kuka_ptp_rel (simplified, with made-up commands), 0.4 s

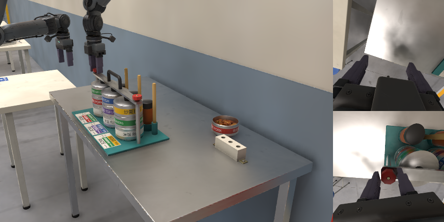R joints 91 -2 -131 116 -51 -15 17, 260 -18 201, 0 0 -100, 8 -100 0, 41. L joints -29 -4 9 128 5 -99 -15, 257 296 179, 0 0 -100, 0 -100 0, 94. Torso joints 682. Base. Camera -451 -1308 583, 61 69 -38, 75 -66 0

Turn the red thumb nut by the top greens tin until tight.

R: PTP_REL {A1 -0.03, A2 -0.25, A3 -0.21, A4 -0.23, A5 0.11, A6 0.12, A7 -22.63}
R: GRIP(0.8)
L: PTP_REL {A1 -0.04, A2 -0.02, A3 -0.01, A4 -0.14, A5 0.02, A6 0.18, A7 -0.02}
SET_torso({t1 1.0})
